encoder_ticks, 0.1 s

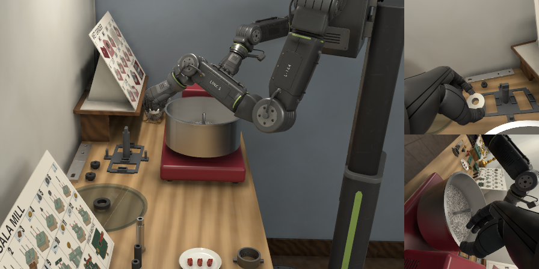R joints 39 49 -70 121 56 -45 -39, 396 -59 243, 37 7 -93, -12 99 3, 24, tips 12 21 104, 18 58 105, 3 58 105, -10 58 102, -23 60 91. L joints 6 14 -15 107 -7 -72 69, 533 194 221, 28 -30 -91, -74 -67 -1, 16, tips 13 -18 104, 12 -57 105, 6 -38 53, -8 -35 47, -18 -35 43. Torso joints 921. Base. Camera -145 1520 795, 33 -85 -40, -92 -38 5
2487,2608,1251,3429,2686,1541,1607,24,12,21,104,18,58,105,3,58,105,-10,58,102,-23,60,91,2121,2204,1879,3271,1964,1224,2833,16,13,-18,104,12,-57,105,6,-38,53,-8,-35,47,-18,-35,43,921,0,0,2048

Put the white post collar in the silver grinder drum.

2486,2608,1250,3428,2685,1542,1606,24,12,21,104,18,58,105,3,57,105,-10,58,102,-23,59,91,2089,2228,1828,3367,2020,1210,2777,1,15,-32,101,15,-44,101,6,-38,53,-8,-35,48,-18,-35,43,922,0,0,2048
